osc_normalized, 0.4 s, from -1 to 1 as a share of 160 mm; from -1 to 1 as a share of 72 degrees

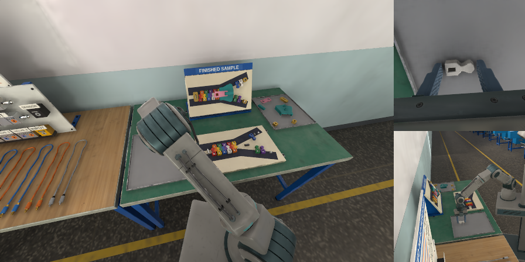R 445 453 23, -1 0 -100, -92 -39 1, 53. Base. Head 12 49. Camera 0 167 668, 65 14 -75, 21 -98 0

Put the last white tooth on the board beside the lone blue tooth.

[0.002, -0.002, 0.053, 0.000, 0.000, 0.000, 0.39, 0.000, 0.000, 0.000, 0.000, 0.000]
